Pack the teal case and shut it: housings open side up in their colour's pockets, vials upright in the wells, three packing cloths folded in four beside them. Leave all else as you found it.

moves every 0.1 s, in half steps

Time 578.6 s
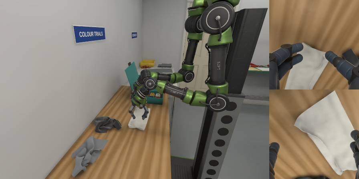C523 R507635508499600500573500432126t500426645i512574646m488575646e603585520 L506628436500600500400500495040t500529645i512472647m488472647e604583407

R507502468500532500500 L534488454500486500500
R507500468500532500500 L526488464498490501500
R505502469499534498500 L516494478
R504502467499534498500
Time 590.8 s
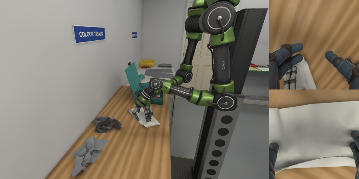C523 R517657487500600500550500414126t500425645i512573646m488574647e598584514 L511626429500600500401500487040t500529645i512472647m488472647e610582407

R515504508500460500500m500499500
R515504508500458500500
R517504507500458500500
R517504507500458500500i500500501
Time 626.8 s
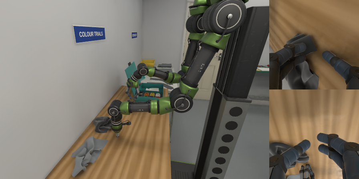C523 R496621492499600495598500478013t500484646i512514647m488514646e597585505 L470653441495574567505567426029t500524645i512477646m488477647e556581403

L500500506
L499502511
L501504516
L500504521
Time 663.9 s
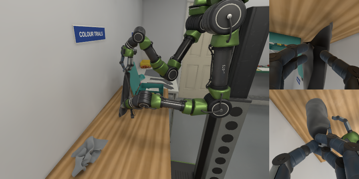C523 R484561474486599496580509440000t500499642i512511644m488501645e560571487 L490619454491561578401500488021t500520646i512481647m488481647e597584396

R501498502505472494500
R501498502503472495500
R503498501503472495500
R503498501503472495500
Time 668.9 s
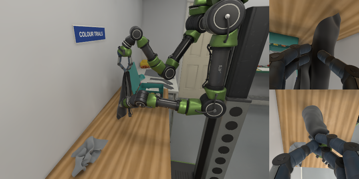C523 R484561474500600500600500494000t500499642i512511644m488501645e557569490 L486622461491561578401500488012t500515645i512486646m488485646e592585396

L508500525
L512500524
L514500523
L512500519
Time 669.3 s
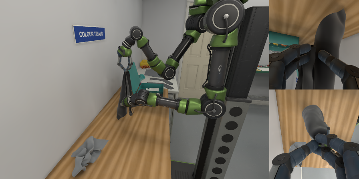C523 R484561474500600500600500494000t500499642i512511644m488501645e557569490 L487622466491561578401500488013t500516645i512486646m488485647e592585396

L511498515
L507498510
hold
hold
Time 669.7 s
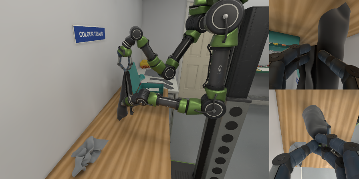C523 R484561474500600500600500494000t500499642i512511644m488501645e557569490 L488622468491561578401500488013t500516645i512486646m488485647e592585395

hold
hold
hold
hold
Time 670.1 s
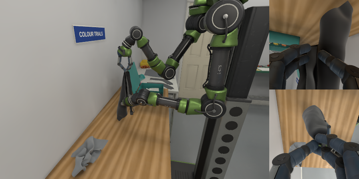C523 R484561474500600500600500494000t500499642i512511644m488501645e557569490 L488622468491561578401500488013t500516645i512486646m488485647e592585395

hold
hold
hold
hold
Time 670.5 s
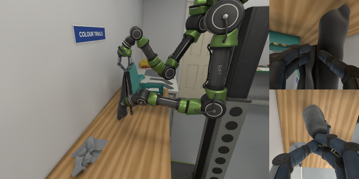C523 R484561474500600500600500494000t500499642i512511644m488501645e557569490 L488622468491561578401500488013t500516645i512486646m488485647e592585395

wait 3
L502494493t500503500i500496500m500497500
L503490482
L505484469t500503500i500497500
L506478460
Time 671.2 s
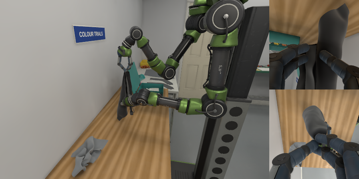C523 R484561474500600500600500494000t500499642i512511644m488501645e557569490 L488621465491561578401500488019t500518646i512482646m488482647e593585395

L509470462
L511462469
L512454479
L513448489
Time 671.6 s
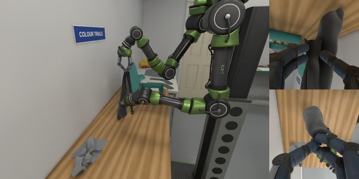C523 R484561474500600500600500494000t500499642i512511644m488501645e557569490 L490615459491561578401500488020t500519646i512482646m488482647e596584395

L515446495
L514448498
L514456498
L510464497
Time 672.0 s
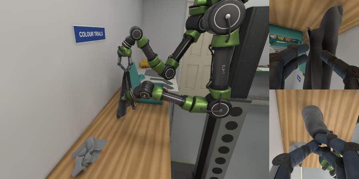C523 R484561474500600500600500494000t500499642i512511644m488501645e557569490 L492607458491561578401500488020t500519646i512482646m488482647e598584395

L508478498
hold
hold
hold
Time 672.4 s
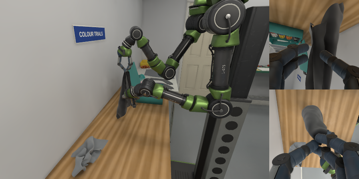C523 R484561474500600500600500494000t500499642i512511644m488501645e557569490 L492604458491561578401500488020t500519646i512482646m488482647e598584395

hold
hold
hold
hold
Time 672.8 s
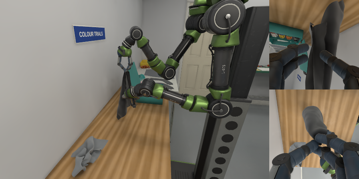C523 R484561474500600500600500494000t500499642i512511644m488501645e557569490 L492604458491561578401500488020t500519646i512482646m488482647e598584395

hold
hold
hold
hold
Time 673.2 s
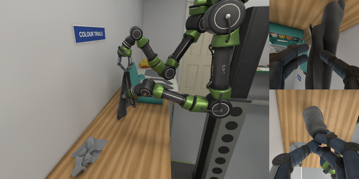C523 R484561474500600500600500494000t500499642i512511644m488501645e557569490 L492604458491561578401500488020t500519646i512482646m488482647e598584395

hold
hold
hold
hold
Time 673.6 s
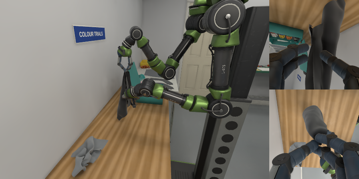C523 R484561474500600500600500494000t500499642i512511644m488501645e557569490 L492604458491561578401500488020t500519646i512482646m488482647e598584395

hold
hold
hold
hold
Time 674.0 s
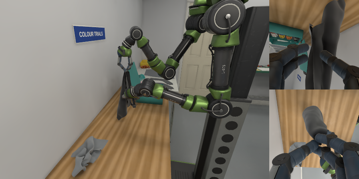C523 R484561474500600500600500494000t500499642i512511644m488501645e557569490 L492604458491561578401500488020t500519646i512482646m488482647e598584395

hold
hold
hold
hold
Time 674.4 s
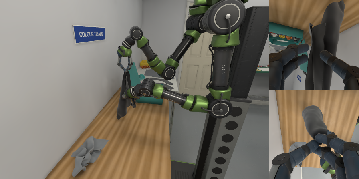C523 R484561474500600500600500494000t500499642i512511644m488501645e557569490 L492604458491561578401500488020t500519646i512482646m488482647e598584395

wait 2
L504492505
L506482511
L510470518
L512462524
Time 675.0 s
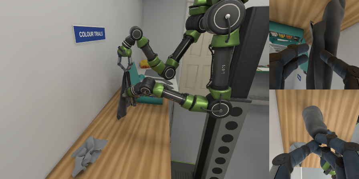C523 R484561474500600500600500494000t500499642i512511644m488501645e557569490 L493602459491561578401500488020t500519646i512482646m488482647e597584395

L515458527
L514458531
L514470538
L512484544
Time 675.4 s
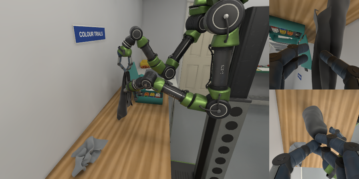C523 R484561474500600500600500494000t500499642i512511644m488501645e557569490 L495595464491561578401500488020t500519646i512482646m488482647e596584394

L511498549
L511508547
L507522534
L504538518
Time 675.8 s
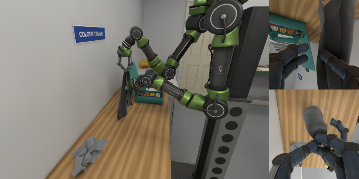C523 R484561474500600500600500494000t500499642i512511644m488501645e557569490 L496596471491562578401500488020t500519646i512482646m488482647e594585394

L502546506
L503552501
L502552499
L502552499
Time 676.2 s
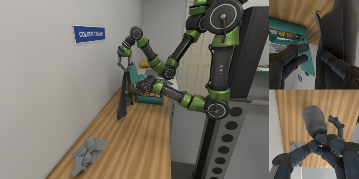C523 R484561474500600500600500494000t500499642i512511644m488501645e557569490 L496604473491561578401500489020t500519646i512482646m488482647e595584393

L502552499
L502552499
L502552499
L502550499
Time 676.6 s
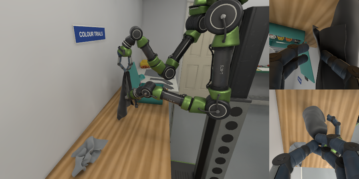C523 R484561474500600500600500494000t500499642i512511644m488501645e557569490 L496613472491561578401500489020t500519646i512482646m488482647e596584392

L502542499
L502532499
L502518499
hold
